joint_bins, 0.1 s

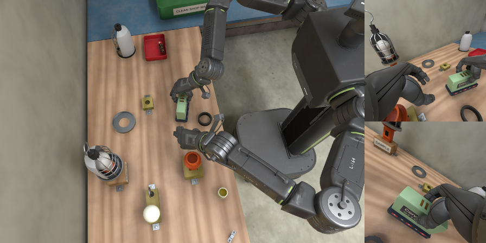R joints 108 21 -115 102 -118 69 -72, 560 -30 77, 4 11 -99, 97 -25 2, 28, tips 12 17 104, 20 58 105, 5 58 104, -9 36 47, -18 35 43. L joints 105 56 -104 105 95 -39 49, 559 133 157, -10 -52 -85, -98 19 0, 30, tips 12 -18 105, 20 -61 106, 6 -61 106, -8 -34 56, -18 -33 50. Torso joints 631. Base. Camera 594 452 959, -2 -41 -91, -99 14 -4

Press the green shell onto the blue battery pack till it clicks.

125 122 128 120 127 129 131 41 128 128 128 128 128 128 128 128 128 128 128 128 128 128 128 128 128 128 128 128 128 128 97 128 128 128 128 128 128 128 128 128 128 128 128 128 128 128 128 128 128 128
